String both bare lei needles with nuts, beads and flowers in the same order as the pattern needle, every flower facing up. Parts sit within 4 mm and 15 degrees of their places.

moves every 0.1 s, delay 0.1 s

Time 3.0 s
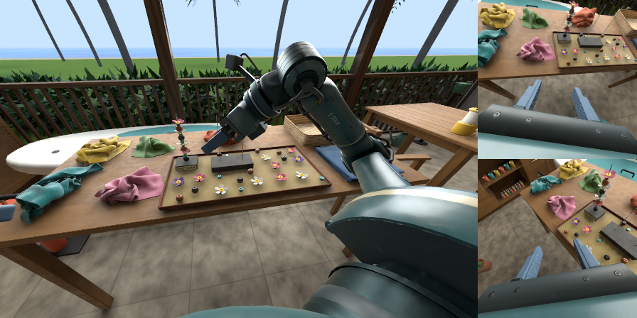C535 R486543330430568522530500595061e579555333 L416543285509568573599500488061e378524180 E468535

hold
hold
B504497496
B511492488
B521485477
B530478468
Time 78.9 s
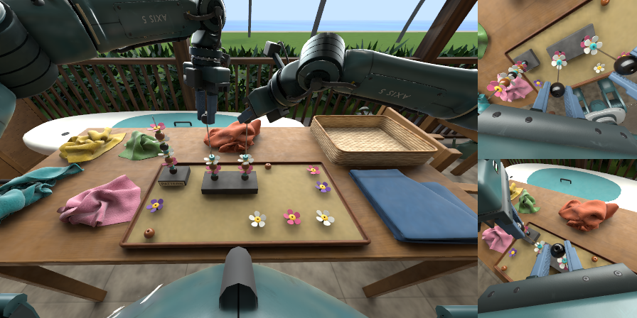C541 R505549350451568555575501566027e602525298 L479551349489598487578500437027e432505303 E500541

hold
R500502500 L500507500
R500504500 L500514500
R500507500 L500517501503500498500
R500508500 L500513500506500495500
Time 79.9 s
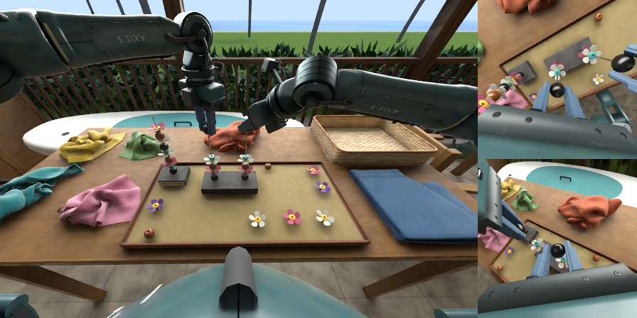C541 R505557350451568555575501566027e603528299 L479559349504600505578500437028e418507300 E500541

R500513500 L500504501510500491500
R500512500 L500504501510500491500
R500513500 L501504501510500491500
R500513500 L501504501511500491500
R500513500 L501504501511500491500
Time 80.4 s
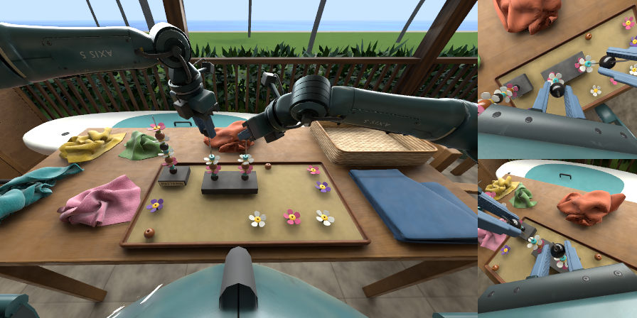C541 R506563350451568555575501566027e603532299 L480561350520595524578500437028e405510296 E500541

R500513500 L500505500510500492500e481504489
R500512500 L500505500510500492500
R500512500 L500506501510500491500
R500513500e500502500 L500509501510500491500
R500513500e500502500 L500512501511500491500
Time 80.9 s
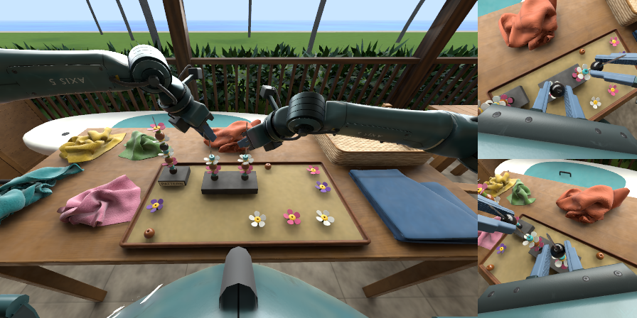C541 R505570350451568555575501566027e604535299 L480564350534585541578499437028e396514290 E500541

R500512500 L501514501511500492500
R500513500 L500515501510500491500
R500512501 L500517500509500492500
R500511500 L500521499506500495500
R500508500 L501525499503500498500
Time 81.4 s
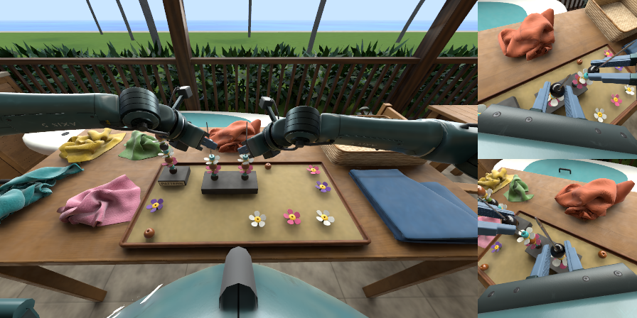C541 R506576350451568555575501566027e604538299 L480572350545571554577500437028e389522287 E500541

R500505500 L500522500501500499500
R500503500 L500514500e501504502
R500502500 L500506500
hold
hold
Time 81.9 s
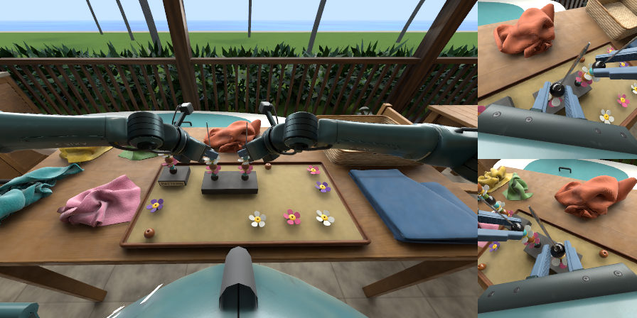C541 R506578350451568555575501566027e604539299 L480579350545570555577499437027e389525287 E500541

hold
R500500500500500500538 L500500500500500500538
hold
hold
hold
hold
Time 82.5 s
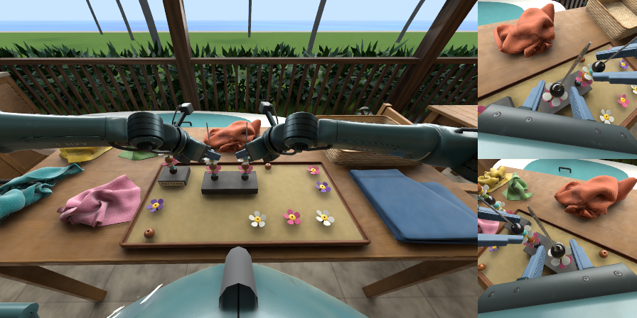C541 R506578350451568555575501566057e604539299 L480579350545570555577499437057e389525287 E500541

hold
hold
hold
R502499497 L498499498
R506497493 L495499493
R513496487 L495498485
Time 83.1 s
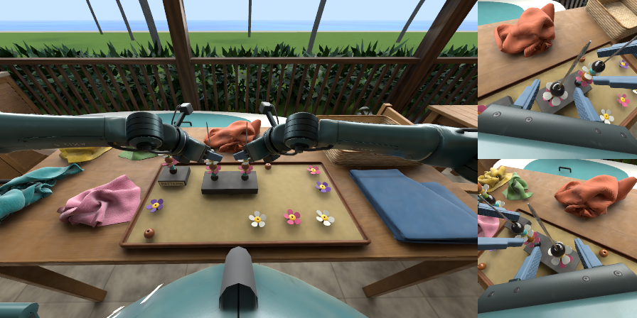C541 R507578349451568555575501566065e605539298 L479579349545570555577499437065e388525286 E500541

R521498480 L497497477
R530502475 L506498470500501500500
R538507472 L517503466500503500500
R543511472e537502457 L527508466500506500500e509502511
R545514474500500500500e536502451 L532512468501510500500e514504516
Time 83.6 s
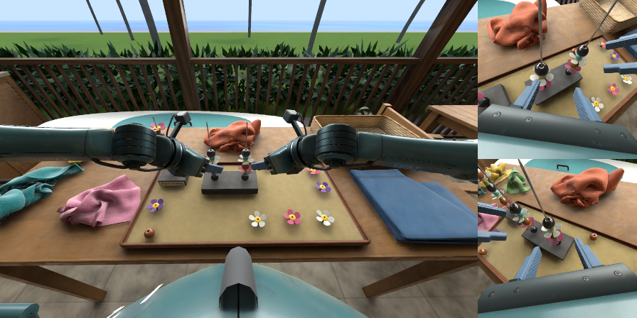C541 R523579336451568555575501566065e620540283 L485580334548570553575500433065e387526286 E500541

R545517476e532503447 L534515470501513499500e514507517
R545519477 L535518473501515498500e516511518
R544521478 L535520475501515499500
R544522479 L535521477500514499500
R543524479 L535523480500510499500
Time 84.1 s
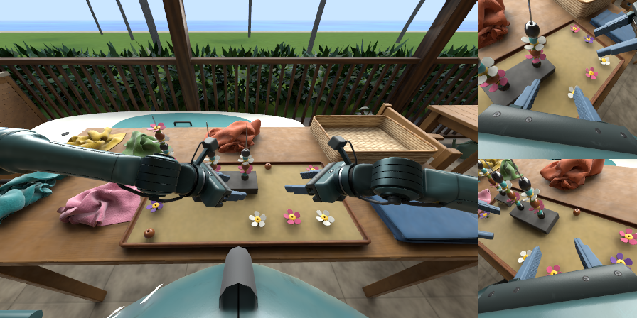C541 R546589325451567555575501566065e634541253 L503589320561569541556500417065e397533296 E500541

R543525478 L534526482500506499500e530525523
R538525480 L530526485
R531524484 L523524489
R521521489 L515520494
R512517493 L508516497
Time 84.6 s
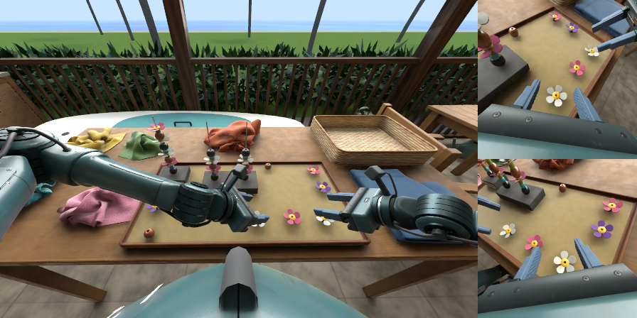C541 R563601316451567556576501565065e636539232 L517601313563568537551499414065e410546304 E500541

R506512496 L504511499
R502507498 L501507499
R501504500 L500503500
hold
R500500500
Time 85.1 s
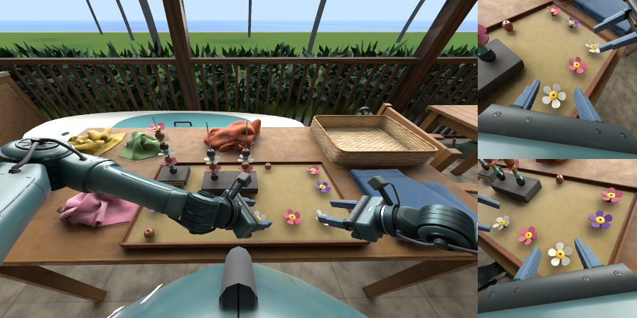C541 R565605315451567555576501565065e636539232 L518605312563568537551499414065e411549304 E500541

hold
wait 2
R500510500500500500497 L500510500500500500497
R500519500500500500496 L500520500501500500496e501512499
R500521500 L500522500e502512499
R500515500500500500497 L500516500500501500497e501510498
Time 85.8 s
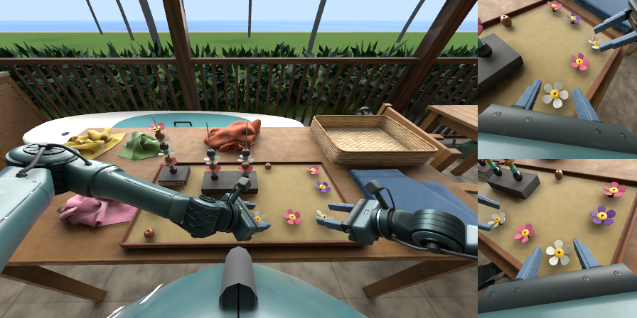C541 R565610315451567555576501565061e636540235 L518611313563568538551500414061e412553304 E500541

R500509500 L500509500
R499505500500500500497 L499505500500500500497
L500502500
R500501500500500500497 L500501500500500500497
hold
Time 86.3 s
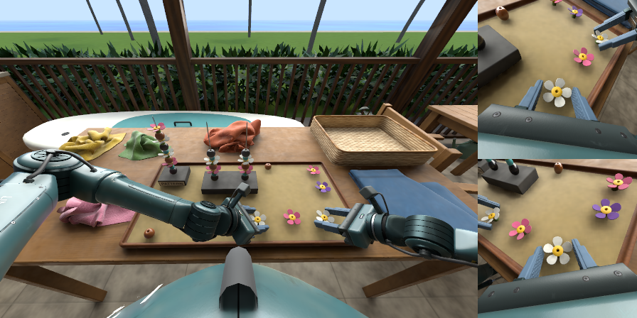C541 R565613315451567555576501565052e636541236 L518614313564568537551500414052e412555303 E500541

R501500500500500500497 L500500500500500500497
hold
hold
R500499500 L500499500
R499497500 L500497500
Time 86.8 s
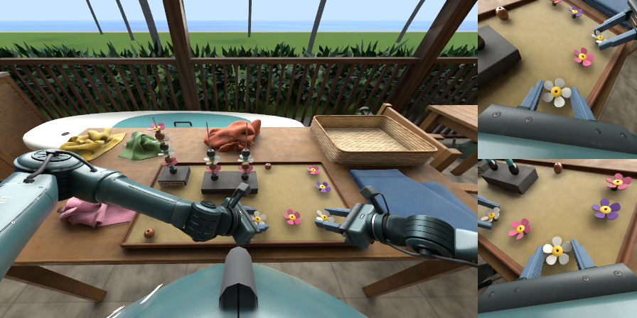C541 R565613315451567555576501565052e636540236 L518614313564568537551500414051e412555303 E500541

R498493501 L499493501
R497487502 L499488501
R493477504 L497479503
R488468507 L495470505500499500500e494472502
R483459511 L491461509500497500500
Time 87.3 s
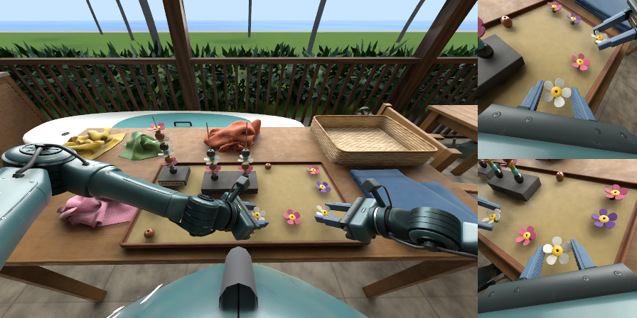C541 R562604316451567555576501565052e636540235 L517605314563568538551500414051e410548304 E500541

R479454514 L489455512500496500500
R475452515e500499511 L487453514500495500500e487461494
R474453516e498499530 L486454515500494500500e488460491
R473454517 L485455516500494500500
R471455518 L484455517500493500500
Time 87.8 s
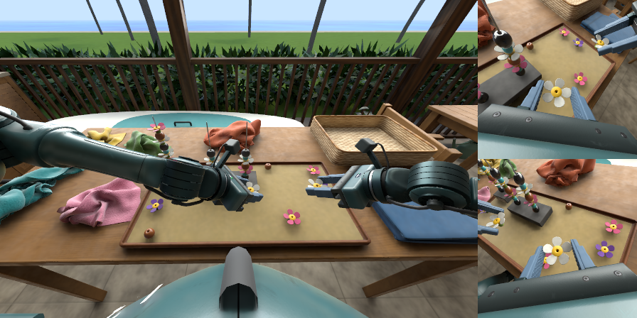C541 R550580324451568555575501566052e635539248 L510581321560568543559500419051e403529300 E500541

R470456518 L483455518500493500500
R469457519 L482456519500492500500e488470483
R468459519e482482546 L481458520500492500500
R466460520 L480459521500492500500
R464463522 L478461524500493500500
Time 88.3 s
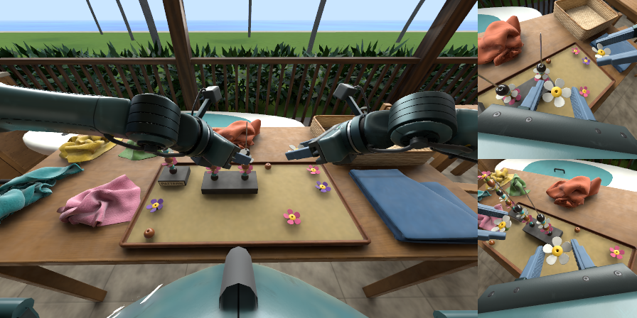C541 R534558333451568555575501566052e627531272 L500559331553568551570500428051e397515291 E500541

R461467523 L475464526500493501500
R459472525 L473469528500494500500
R458478525 L471474530500495500500
R461486523e465484531 L472484529500496500500
R467493520 L476494525500497500500
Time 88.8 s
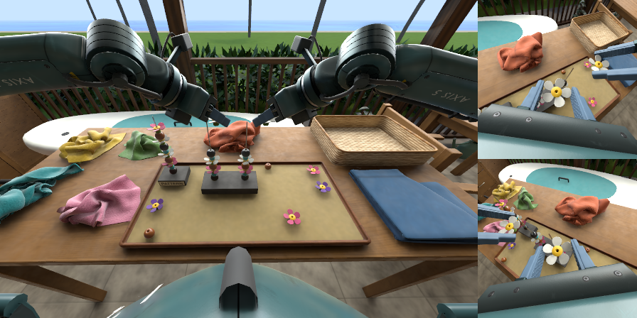C541 R513545346451568555575501566052e609522292 L486544345548568556577500436051e391513285 E500541

R477498515 L483502517500498500500
R485502510 L490505511
R493504505 L495505505
R497503502 L498504502
hold
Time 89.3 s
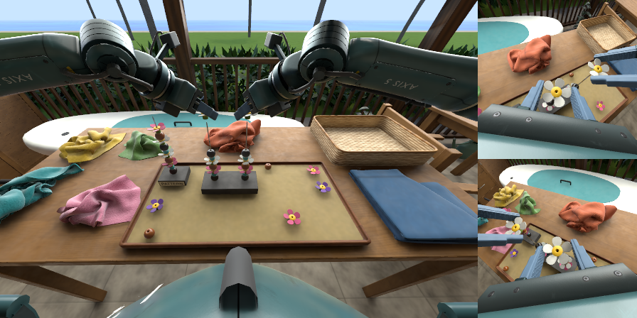C541 R505546350451568555575501566052e602521298 L481545351546568557578500437051e389516284 E500541

hold
hold
R500502500 L501501500
R500504500 L501504500
R501505500 L501506500
R501506500 L501506500
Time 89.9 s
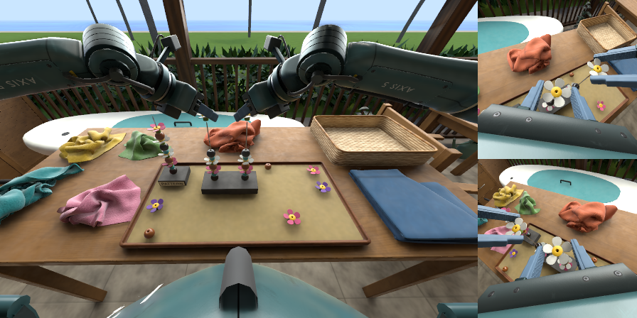C541 R506547351451568555575501566052e602522298 L481547351547568557578500437051e389516284 E500541

R500506500 L500506500
R500506500 L500506500
R500505500 L500505500e500498499
hold
hold
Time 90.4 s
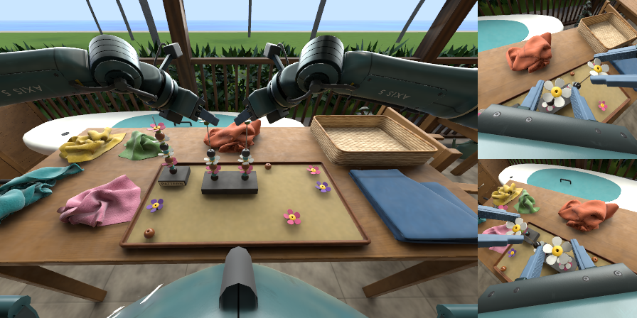C541 R506549351451568555575501566052e603523298 L481549351546568557578500437051e389516284 E500541

hold
R500508500 L500508500
R500518500 L500518500
R500530500 L499530500
R500537500 L499537500
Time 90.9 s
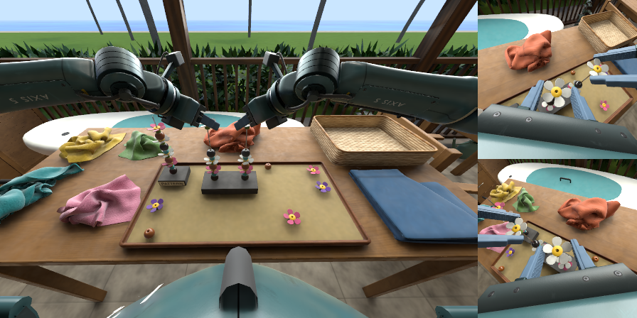C541 R506556351451568555575501566052e603527298 L481556351546568557578500437051e388519285 E500541

R500539500e502515501 L500539500
R500535500e501514501 L500535500
R500525499 L500525499
R500516499 L500515499
R500507500 L500507500
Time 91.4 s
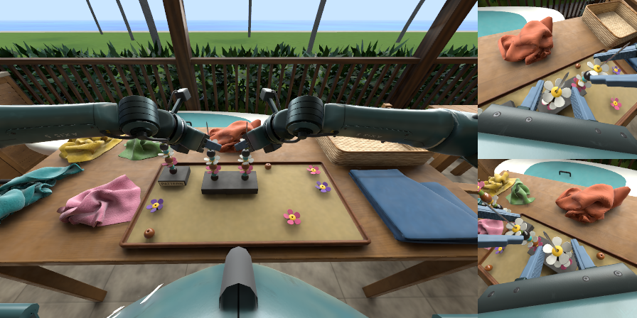C541 R506571350451568555575501566052e604534299 L481571350547568557578500437051e388526286 E500541

hold
hold
hold
R500500500500500500509 L500499500500500500509
hold
hold
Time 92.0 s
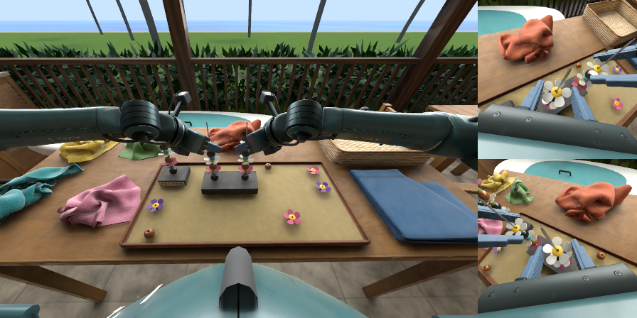C541 R506572351451568555575501566058e604534299 L481572350547568557578500437057e388526287 E500541

hold
R501497498 L498500498
R504493495 L494499493
R509487492 L489499486
R515482488 L483502479500501500500e483500479
